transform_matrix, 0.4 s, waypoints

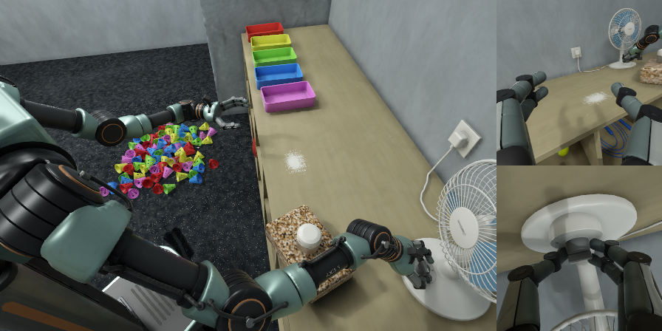R 557 -726 54, 44 -63 -64, 88 46 15, 25, tips 0 -22 144, 12 22 145, -12 19 145. L 667 -16 153, 35 -93 10, -90 -37 -22, 89, tips 0 54 146, 12 -52 147, -12 -52 147. Camera 111 -573 759, 47 46 -75, 64 -76 -7
right matrix: -0.199 0.876 0.438 0.557 0.630 0.457 -0.628 -0.726 -0.750 0.152 -0.643 0.054; gripper: 0.025; thumb: 0.000 -0.022 0.144; index: 0.012 0.022 0.145; middle: -0.012 0.019 0.145
left matrix: -0.238 -0.904 0.354 0.667 0.014 -0.368 -0.930 -0.016 0.971 -0.216 0.100 0.153; gripper: 0.089; thumb: 0.000 0.054 0.146; index: 0.012 -0.052 0.147; middle: -0.012 -0.052 0.147

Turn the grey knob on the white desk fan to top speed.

right matrix: 0.013 0.976 0.215 0.559 0.661 0.153 -0.735 -0.724 -0.750 0.152 -0.643 0.054; gripper: 0.008; thumb: 0.000 -0.017 0.143; index: 0.012 0.018 0.145; middle: -0.012 0.015 0.145
left matrix: -0.238 -0.905 0.354 0.667 0.015 -0.367 -0.930 -0.016 0.971 -0.216 0.101 0.153; index: 0.012 -0.053 0.147; middle: -0.012 -0.053 0.147
